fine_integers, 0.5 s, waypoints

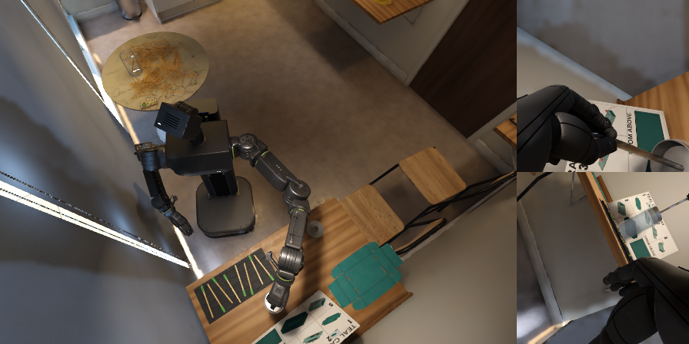R 301 -171 797, 45 4 -89, 56 77 32, 81, tips 13 -10 103, 18 89 104, 3 90 105, -11 90 102, -24 88 86. L 695 237 1163, 22 7 -97, -79 59 -14, 0, tips 13 -36 104, 19 -46 105, 6 -49 106, -8 -34 50, -17 -31 47. Base. Camera 676 181 2205, -42 5 -91, 13 99 0
30089,-17086,79727,9115,25471,2731,8060,1256,-1037,10329,1774,8901,10426,332,8964,10527,-1054,8994,10217,-2363,8788,8574,69507,23696,116287,-13209,25906,-537,0,1304,-3578,10401,1931,-4553,10515,599,-4858,10577,-818,-3444,4966,-1735,-3093,4655,0,0,0

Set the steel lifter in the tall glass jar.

30081,-17083,79733,9116,25470,2735,8060,1252,-1034,10329,1776,8898,10428,330,8961,10529,-1056,8989,10218,-2364,8785,8576,70245,24015,106692,-13046,26157,-435,0,1283,-3864,10308,1918,-4508,10500,584,-4618,10472,-833,-3412,4995,-1693,-3093,4680,-10,21,1
